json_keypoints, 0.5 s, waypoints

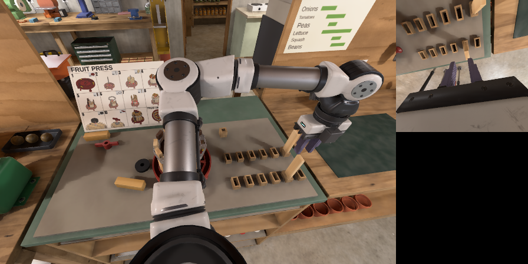R 516 -372 1073, 0 1 -100, 0 -100 -1, 28. Base. Camera 250 -12 1468, 69 -10 -72, -14 -99 0
{"arm": {"points": [515.6, -372.9, 1192.6, 515.5, -348.1, 1072.8, 515.6, -395.9, 1072.4]}, "base": [0.0, 0.0, 0.000]}

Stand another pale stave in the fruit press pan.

{"arm": {"points": [515.4, -387.0, 1144.9, 515.7, -377.0, 1024.9, 515.7, -397.0, 1024.9]}, "base": [-0.3, 0.1, 0.000]}
